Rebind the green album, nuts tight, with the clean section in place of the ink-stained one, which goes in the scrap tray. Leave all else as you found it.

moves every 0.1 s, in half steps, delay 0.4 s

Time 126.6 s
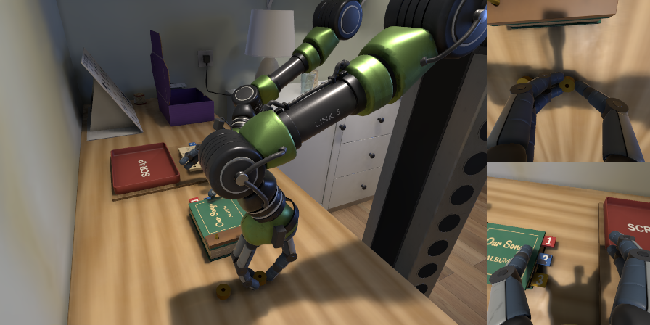C528 R475585398430557457441488580117t500434647i512568647m488568647e566502471 L510598335493600498596507528015t500517645i512484647m488484647e567497358

R493472642496526498500 L500470500499580497500t500528500i500472500m500472500
R493472642496526498500 L502468501499584497500t500528500i500471500m500471500
R494474641496526498500 L502468501499586497500t500528499i500476500m500476500
R494474641496526498500 L498466504498586499500t500521500i500481500m500481500
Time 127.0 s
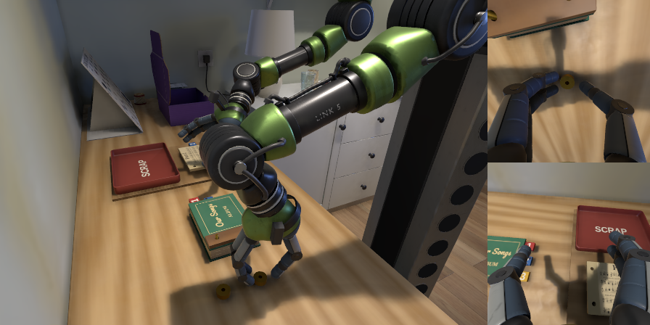C528 R471573414427558464449489585119t500431646i512568647m488568647e577503478 L511595335493600500599507511038t500529646i512473647m488473647e569498359

R494474641498526499500 L497468507498588499500t500513499i500486499m500486499
R493474642497528501500 L494470513498588499500i500491499
R495474643498528499500 L490474517498588499500
R499476643496528498500 L486480525496586498500
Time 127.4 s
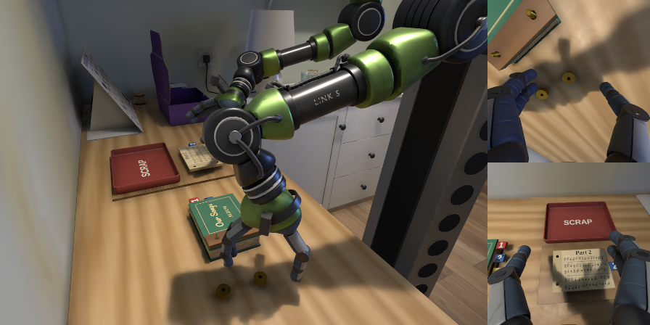C528 R470568437423558473462491592120t500431646i512568647m488568647e586503480 L510590335494600503594506466104t500562646i512440647m488440648e573499362

R507478642496526498500 L482486529496586498500
R518480641496526500500 L481494531498586499500
R532484639496526500500 L479496532497588501500
R548488633496526500500 L480498533497588501500
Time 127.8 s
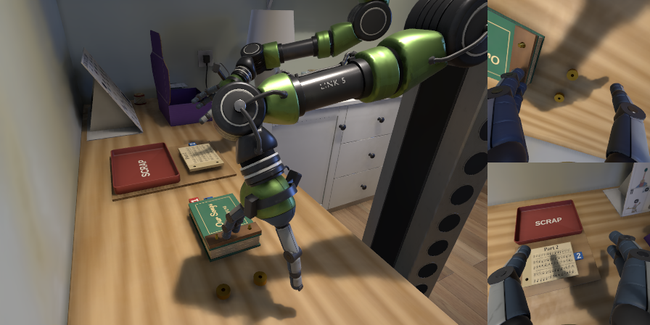C528 R468564461420558484476494597120t500431646i512568647m488568647e590503478 L509586337497600504566505425126t500575645i512426646m488426647e579501366

R562492628496526498500 L480498533497588501500
R573494622498524499500 L480500533497586501500
R578496618498522499500 L480500533499586502500
R571498599498518499500 L481502531499586502500
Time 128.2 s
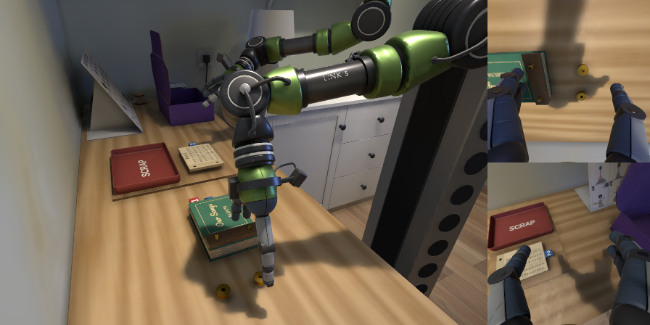C528 R470561484419558494490496599120t500431646i512568647m488568647e590502475 L506584341500600504523504403126t500575645i512426646m488426647e584502368

R559500578498514499500 L482502529499586502500
R537502548500508500500 L484502526498588504500
R519500525 L485502522498586504500
L490504517498578504500
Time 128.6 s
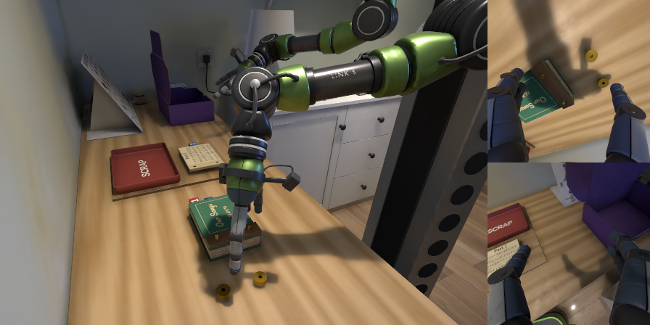C528 R481560505419559503503499600120t500431646i512568647m488568647e591502470 L502584347501600502474503404126t500575645i512426646m488426647e589503369

L491502515498568504500
L494504513499554502500
L496502509499540502500
L497502505
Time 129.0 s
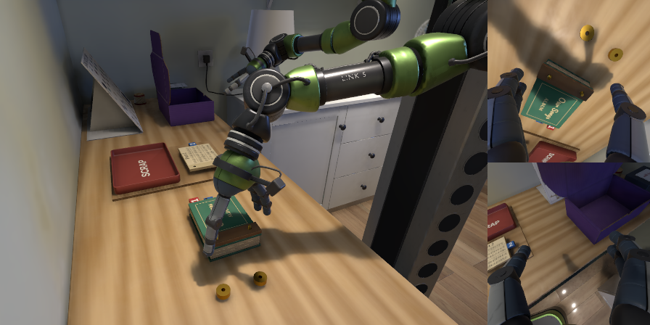C528 R488560515419559507509499600120t500431646i512568647m488568647e590502467 L499585351502600501431502428126t500575645i512426646m488426647e593503370

L499500502
hold
hold
hold
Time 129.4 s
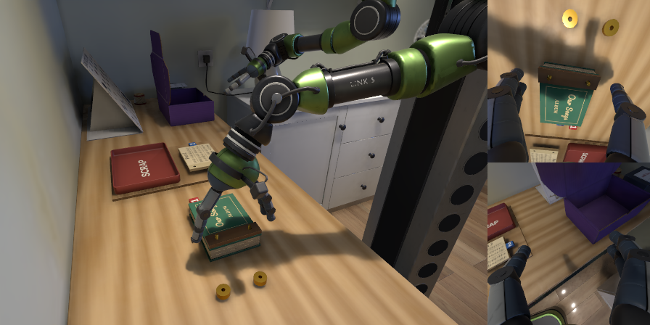C528 R488560515419559508509499600120t500431646i512568647m488568647e590502467 L498585354501600500411501455126t500575645i512426646m488426647e595503370

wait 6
Re501510498 Le502510501
Re502516496 L502498501e504516500
Re504522495 Le506524501
Re504524495 Le506526501
Re504528495 Le506530501
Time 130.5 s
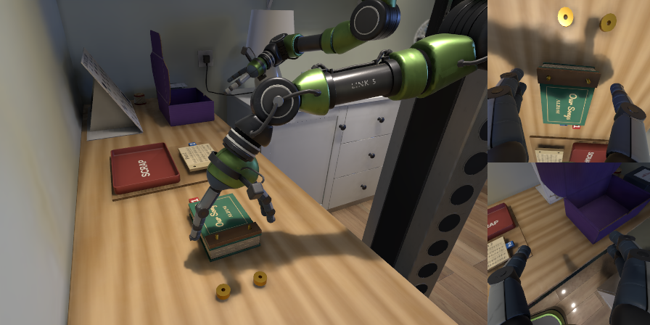C528 R488560515419559508509499600120t500431646i512568647m488568647e590502467 L497585354500600500409500459126t500575645i512426646m488426647e595503370

Re504532495 Le506532501
Re504536495 L503498499e508538502
Re505540494 Le508540502
Re505544494 Le508544502
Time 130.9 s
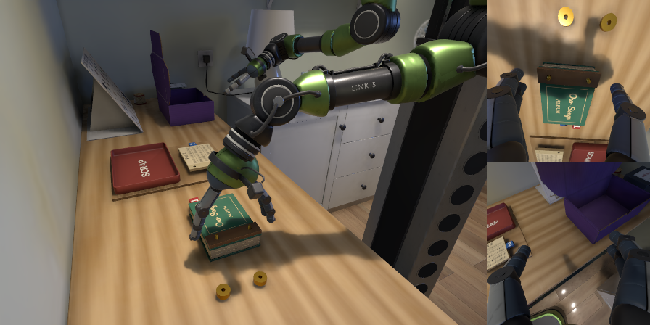C528 R488560515419559508509499600120t500431646i512568647m488568647e591505467 L497585354500600500409500459126t500575645i512426646m488426647e596506370

R502496501e504546495 Le506548501
Re504550495 Le506552501
Re504552497 Le504554500
Re502554496 Le502554501
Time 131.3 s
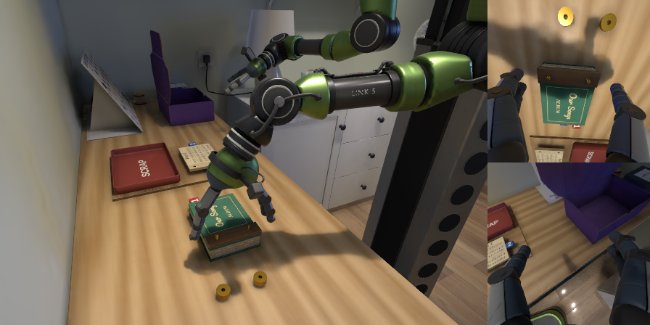C528 R488560515420559508509499600120t500431646i512568647m488568647e591510466 L497585354500600500409500459126t500575645i512426646m488426647e597512370

Re501554498 L500496500500502500500e502554501
Re501554498 Le500554500
Re500554500 L502498501e500554500
Re499554502 Le498554499
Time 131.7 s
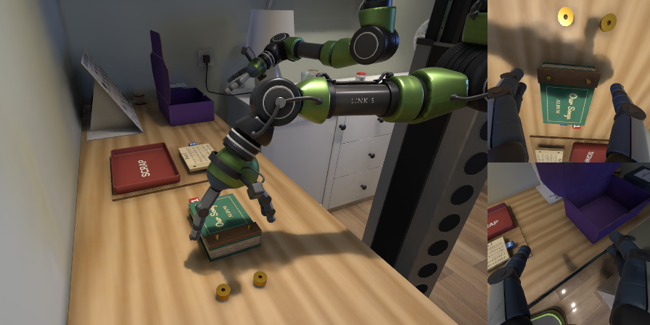C528 R488560516420559508509499600120t500431646i512568647m488568647e592518465 L497585354500600500409500459126t500575645i512426646m488426647e599520370

Re499554502 Le497554501
Re496556503 Le496554500
Re496556505 Le494556499
Re495558506 Le492556498
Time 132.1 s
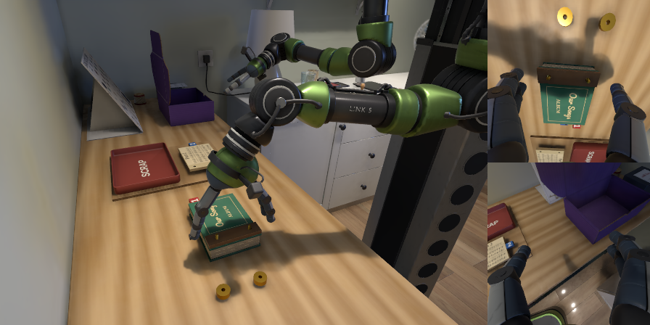C528 R488560516420559508509499600120t500431646i512568647m488568647e592527465 L497585354500600500409500459126t500575645i512426646m488426647e599529370

Re495558506 Le489556499
Re492558507 Le489556499
Re491558509 Le487556499
R503500499e490558511 Le486556498
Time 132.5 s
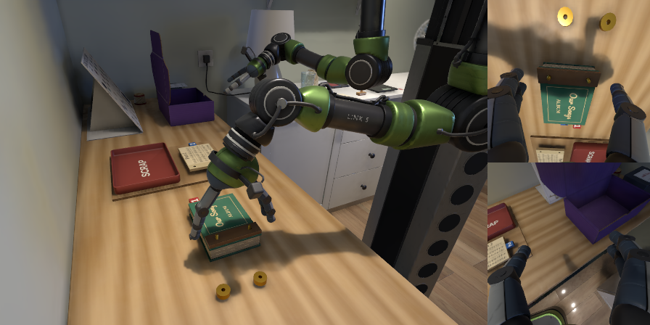C528 R488560516420559508509499600120t500431646i512568647m488568647e592536465 L497585354500600500409500459126t500575645i512426646m488426647e599538370

Re490558511 L503500499e485556500
Re488558512 Le483556499
Re486558516 Le481554498
Re487552514 Le481548498
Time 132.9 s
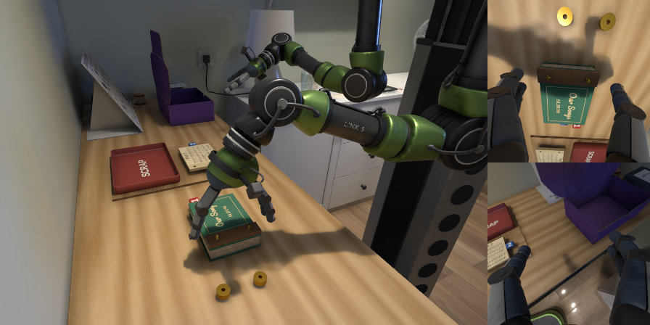C528 R488560516420559508509499600120t500431646i512568647m488568647e591545466 L497585354500600500409500459126t500575645i512426646m488426647e597547370

Re488544512 Le483542499
Re490536511 Le486534498
R502500501e491530509 Le487528499
Re492526507 L502500501e489524499
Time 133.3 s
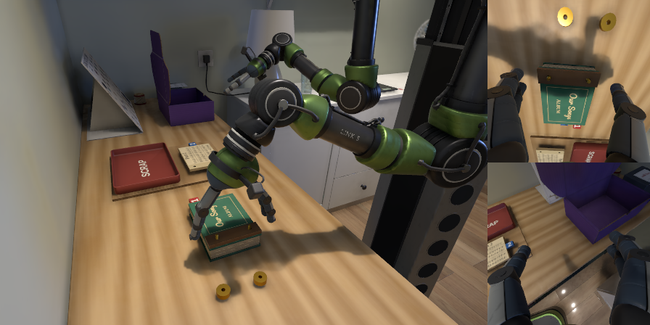C528 R488560516419559508509499600120t500431646i512568647m488568647e589555468 L497585354500600500409500459126t500575645i512426646m488426647e595556370

Le491520500
L502502501
hold
hold
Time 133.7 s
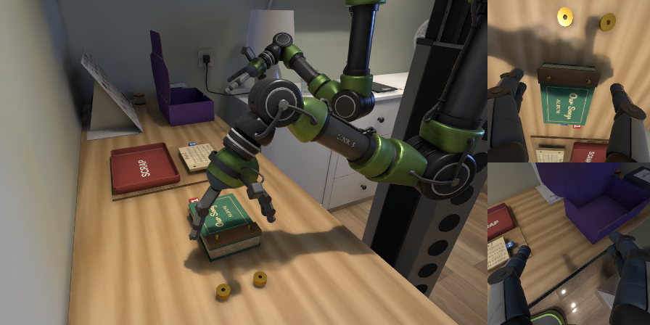C528 R488560515419559508509499600120t500431646i512568647m488568647e587562470 L497585354500600500409500459126t500575645i512426646m488426647e593562369

hold
L503518499500498500500
L504532497
L504538497
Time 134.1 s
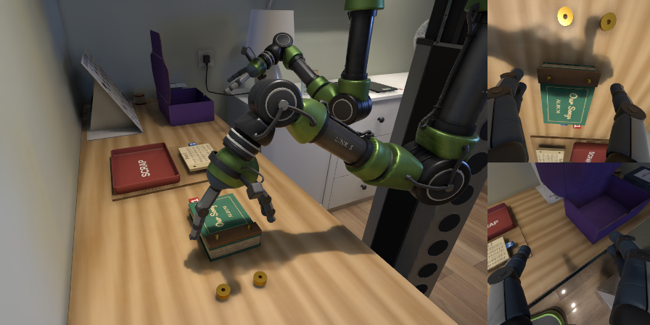C528 R488560516419559508509499600120t500431646i512568647m488568647e587564471 L497585354500600500409500459126t500575645i512426646m488426647e592565369

L503530499
R503500499
L502508501
hold
hold
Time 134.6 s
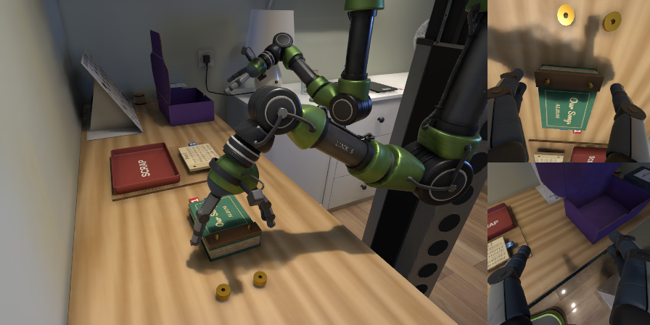C528 R488560516419559508509499600120t500431646i512568647m488568647e587564471 L498589354501600500409501459126t500575645i512426646m488426647e593565369

hold
Lt500496500i500505500m500504500
Lt500488500i500513500m500512500
Lt500488500m500512500
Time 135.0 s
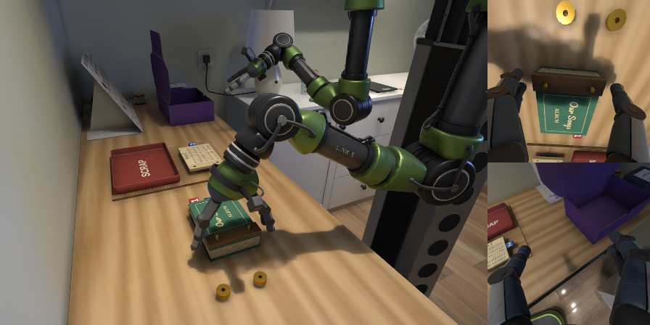C528 R488560516419559508509499600120t500431646i512568647m488568647e587564471 L498591354501600500409500459126t500575645i512426646m488426647e594565370

Lt500489500i500512500m500511500
Lt500489500i500510500m500511500
Lt500494501i500505501m500504501
Lt500484502i500512502m500511502
Lt500473502i500520502m500519502
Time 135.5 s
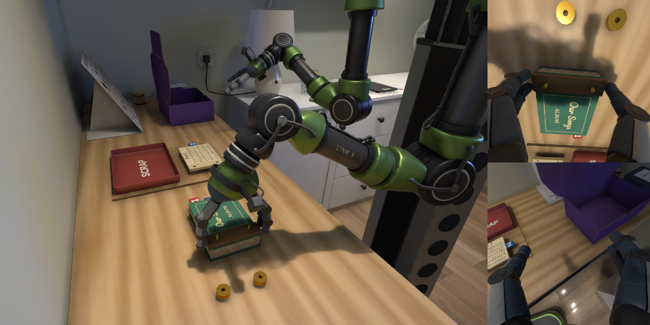C528 R488560516419559508509499600120t500431646i512568647m488568647e587564471 L498591354501600500409500459109t500564646i512438647m488438647e594565370

Lt500471501i500523502m500522502
Lt500470500i500525501m500524501
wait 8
L503496499
L503482499
L503466499
L496450498
L484444497
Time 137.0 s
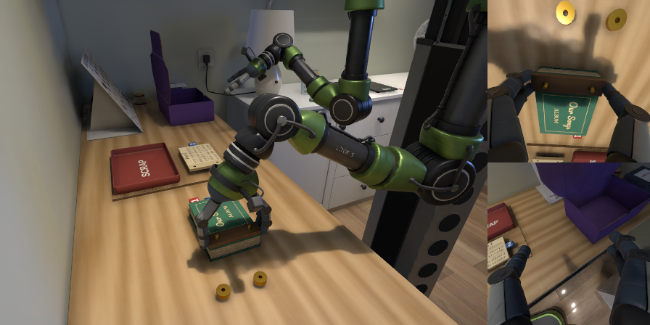C528 R488560516419559508509499600120t500431646i512568647m488568647e587564471 L498591354501600500409501459101t500559646i512440647m488440647e594565370

L446456493
L408476488
L378490483
L363496480
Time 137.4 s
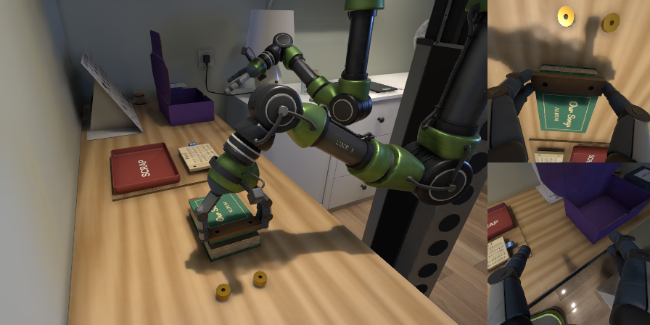C528 R488560516419559508509499600120t500431646i512568647m488568647e587564471 L497586354500600500409500459101t500559646i512440647m488440647e593565369

L362498480
L365504481501498503500
L394526486
L427548490
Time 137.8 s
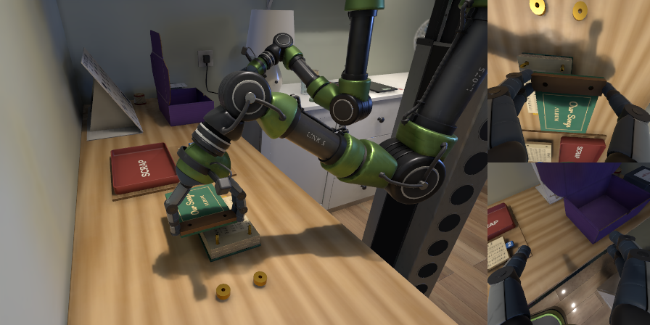C528 R488560515419559508509499600120t500431646i512568647m488568647e587564471 L483582352501600500409501459101t500559646i512440647m488440647e579563368

L463558494
L484550497
L498532499
L502516501
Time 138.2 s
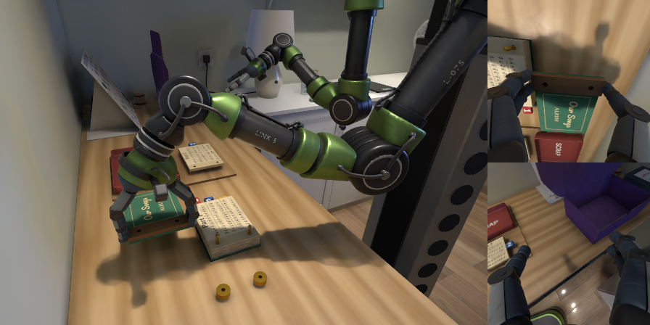C528 R488560516419559508509499600120t500431646i512568647m488568647e587564471 L462584349501600500409501458101t500559646i512440647m488440647e560557366

hold
hold
hold
hold
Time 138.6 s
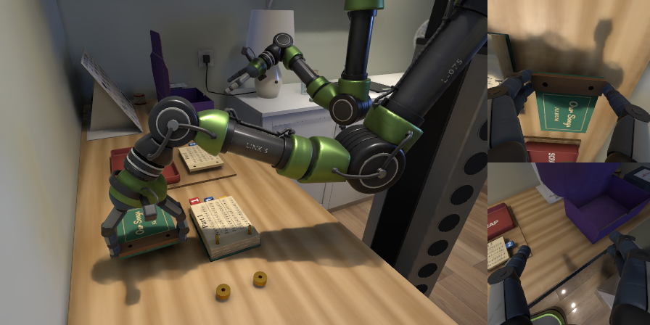C528 R488560516419559508509499600120t500431646i512568647m488568647e587564471 L458592348501600500409501458101t500559646i512440647m488440647e558556365

hold
hold
hold
L503496499
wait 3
L501514498504502502500
L501528498507502503500
L501534498
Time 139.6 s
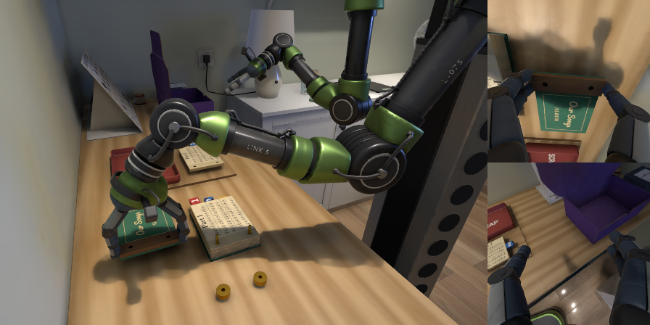C528 R488560516419559508509499600120t500431646i512568647m488568647e587564471 L459592348500600500409500458101t500559646i512440647m488440647e558556365

L501528498
L500516500
hold
hold
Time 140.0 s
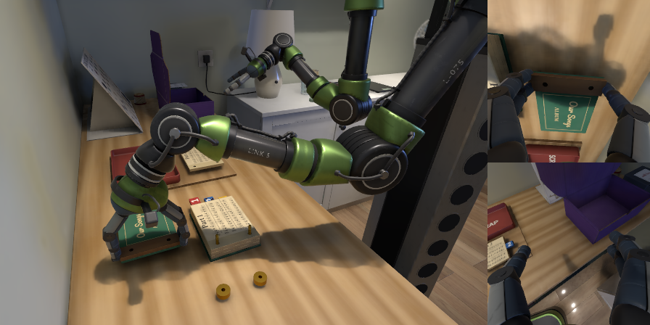C528 R488560516419559508509499600120t500431646i512568647m488568647e587564471 L458595348500600502409500459101t500559646i512440647m488440647e559556365

hold
hold
Lt500486501i500513501m500512501
Lt500499500i500500501m500500501
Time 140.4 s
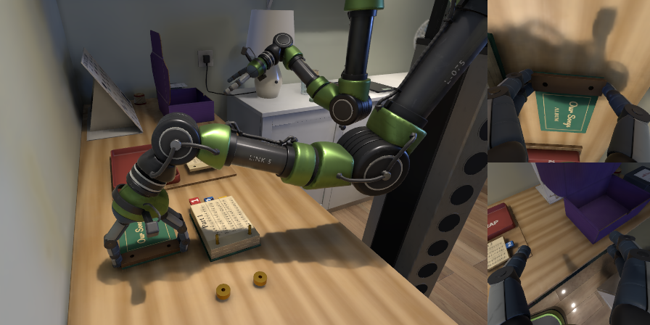C528 R488560516419559508509499600120t500431646i512568647m488568647e587564471 L458598348499600503409500459101t500559646i512440647m488440647e559556365

Lt500501500i500498500m500498500
Lt500502500i500497500m500497500
Lt500504500i500497500m500497500
Lt500509500i500493500m500492500
Lt500512501i500489500m500489500
Lt500510500
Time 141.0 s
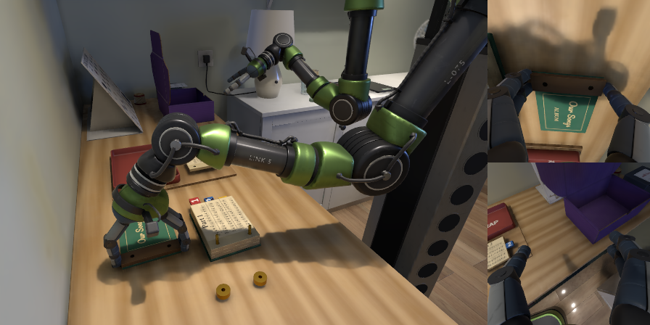C528 R488560516419559508509499600120t500431646i512568647m488568647e587564471 L458598348499600503409500459106t500561645i512438647m488438647e559556365

hold
hold
hold
L503496499
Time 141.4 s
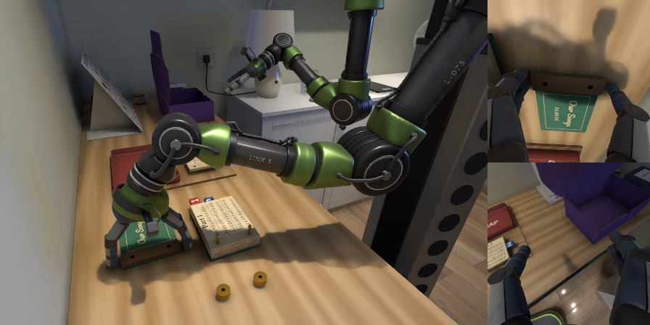C528 R488560516419559508509499600120t500431646i512568647m488568647e587564471 L458598348499600503409500459126t500572646i512429647m488428647e559556365

L503482499
L503458499
L509434504
L521418512
L545428526498500499500
L574452541496500498500
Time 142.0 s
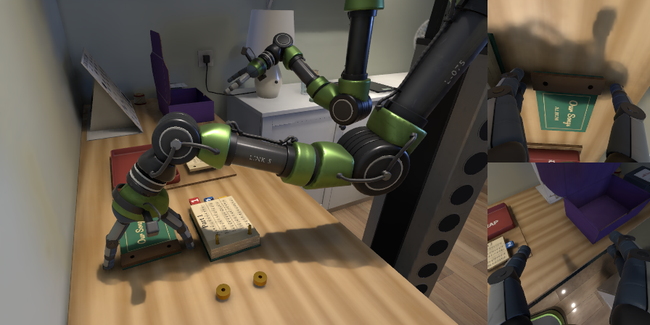C528 R488560516419559508509499600120t500431646i512568647m488568647e587564471 L458598348499600503409500459126t500575646i512426647m488426647e559556365

L597478552
L609492560496500498500
L612500559
L609506560
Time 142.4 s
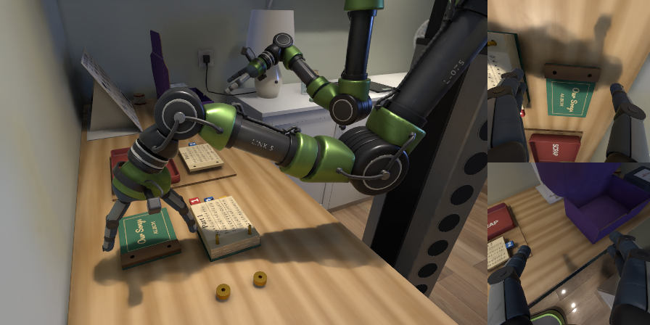C528 R488560515419559508509499600120t500431646i512568647m488568647e587564471 L461586350498600503409500459126t500575646i512426647m488426647e560557365

L597516552498500499500
L576524540
L552526526499500497500
hold
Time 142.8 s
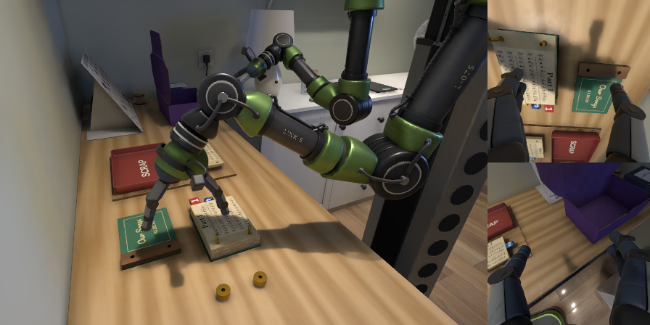C528 R488560516419559508509499600120t500431646i512568647m488568647e587564471 L477584359499600501409499459126t500575646i512426647m488426647e573562369

hold
hold
hold
hold
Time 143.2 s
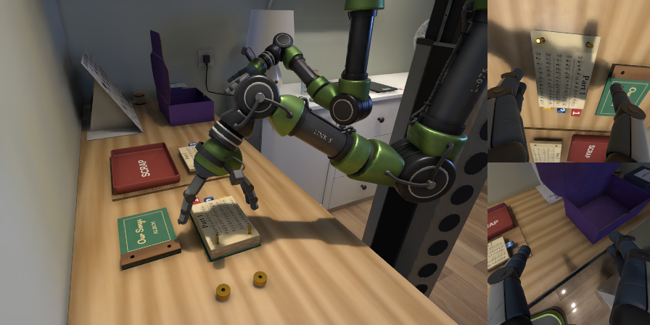C528 R488560516419559508509499600120t500431646i512568647m488568647e587564471 L491587366499600500409499459126t500575646i512426647m488426647e587564370

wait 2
L503522499t500492500i500509500m500509500
L503542499t500488500i500512500m500512500
L504544500t500488500i500511500
Lt500489500i500510500m500509499
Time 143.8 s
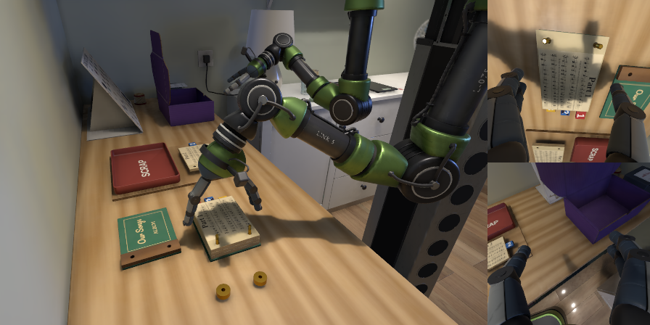C528 R488560516419559508509499600120t500431646i512568647m488568647e587564471 L492588367500600500409500459126t500575646i512426647m488426647e588564370

Lt500489499i500511499m500510499
Lt500490500i500511500m500510500
Lt500499500i500499500m500499500
Lt500492502i500504502m500504502
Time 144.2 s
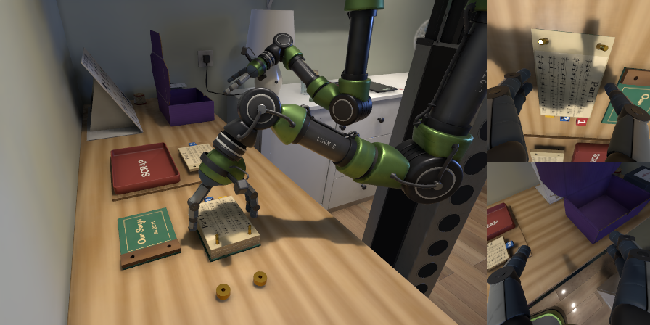C528 R488560516419559508509499600120t500431646i512568647m488568647e587564471 L492593367500600500409500459110t500564646i512437647m488437647e589565370

Lt500483502i500511502m500511502
Lt500479501i500516501m500515501
Li500515501m500515501
Lt500479500i500517501m500517501
hold
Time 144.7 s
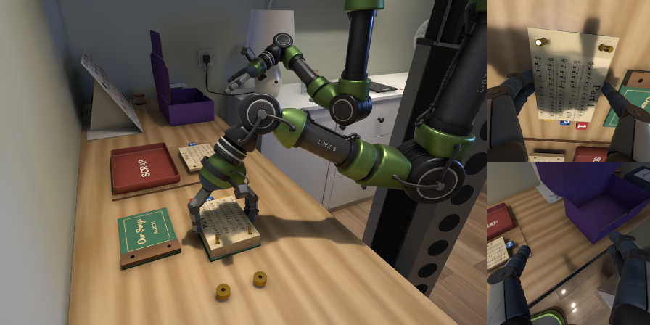C528 R488560516419559508509499600120t500431646i512568647m488568647e587564471 L492594367500600500409500459099t500558645i512442647m488442647e590565370

L503496499
L503482499
L500466500
L500450500
L497444501
L484448501
L460454501
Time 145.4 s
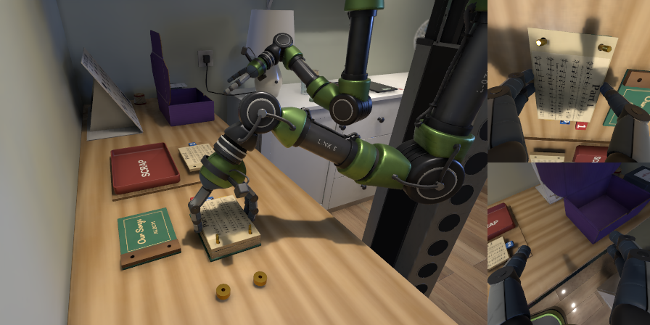C528 R488560516419559508509499600120t500431646i512568647m488568647e587564471 L492593367500600500409500459096t500556646i512443647m488443647e590565370

L424468502
L393482503
L370492504
L361496504
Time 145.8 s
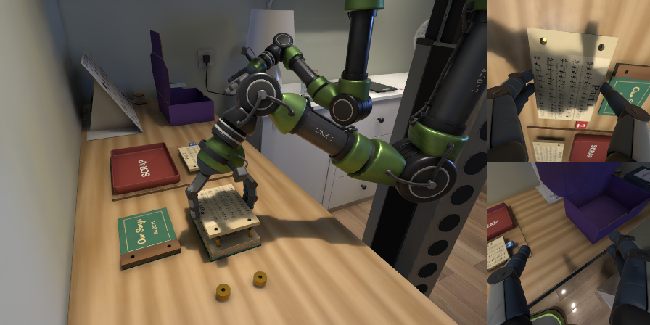C528 R488560516419559508509499600120t500431646i512568647m488568647e587564471 L490585367500600500409500459096t500556646i512443647m488443647e586564371

L361500504
L369506503
L397526503
L431546501
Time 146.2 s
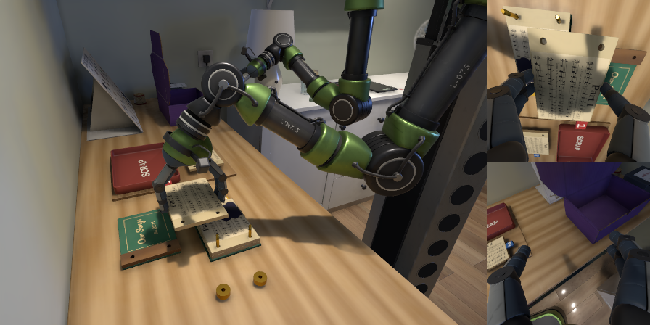C528 R488560516419559508509499600120t500431646i512568647m488568647e587564471 L473582367501600500409501459096t500556646i512443647m488443647e571561371

L464554501
R503498499 L487548500
L498530499
L503516499
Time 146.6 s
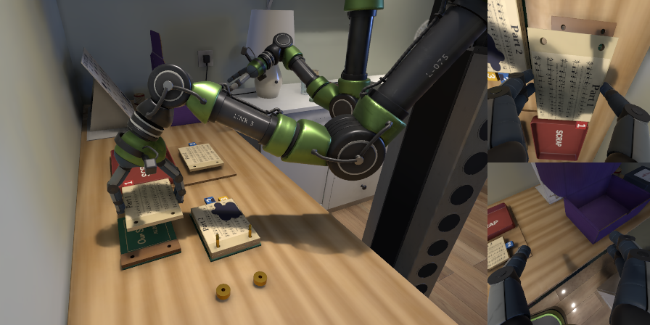C528 R488560516419559508509499600120t500431646i512568647m488568647e587564471 L453584368501600500409501459096t500556646i512443647m488443647e552553372

hold
hold
hold
hold
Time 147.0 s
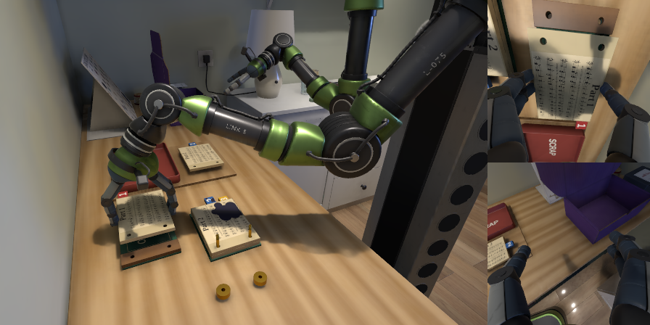C528 R488560516419559508509499600120t500431646i512568647m488568647e587564471 L449592368500600500409500459096t500556646i512443647m488443647e550552372

hold
L501514498501500503500
L501528498502498501500
L501536498502498501500
L501528498
L501518498
